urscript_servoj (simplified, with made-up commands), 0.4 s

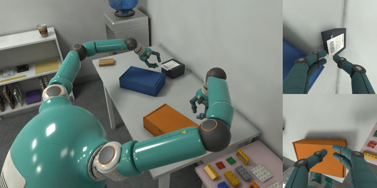R joints 147 76 -105 88 -55 80 -53, 566 -218 142, 0 24 -97, 0 -97 -24, 13, tips 0 -15 145, 12 15 147, -12 15 147. L joints 125 73 -88 76 -86 44 14, 772 261 128, 67 -24 -71, 66 -24 71, 15, tips 0 17 146, 12 -16 146, -12 -16 147. Torso joints 303. Base. Camera -104 -638 855, 50 61 -62, 75 -66 -4
right: servoj([2.5601, 1.3328, -1.8252, 1.5417, -0.9584, 1.3978, -0.9279])
right: rq_move(229)
right: set_thumb([0.000, -0.015, 0.145])
right: set_index([0.012, 0.015, 0.147])
right: set_middle([-0.012, 0.015, 0.147])
left: servoj([2.1829, 1.2825, -1.5331, 1.3298, -1.5091, 0.7694, 0.2446])
left: rq_move(224)
left: set_thumb([0.000, 0.017, 0.146])
left: set_index([0.012, -0.016, 0.146])
left: set_middle([-0.012, -0.016, 0.147])
set_torso([0.303])
set_base([0.000, 0.000, 0.0000])

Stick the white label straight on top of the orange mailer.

right: servoj([2.5604, 1.3339, -1.8252, 1.5429, -0.9585, 1.3976, -0.9277])
right: set_thumb([0.000, -0.016, 0.145])
right: set_index([0.012, 0.015, 0.146])
right: set_middle([-0.012, 0.014, 0.147])
left: servoj([2.0808, 1.2552, -1.4942, 1.1794, -1.4109, 0.7164, 0.0489])
left: set_thumb([0.000, 0.016, 0.146])
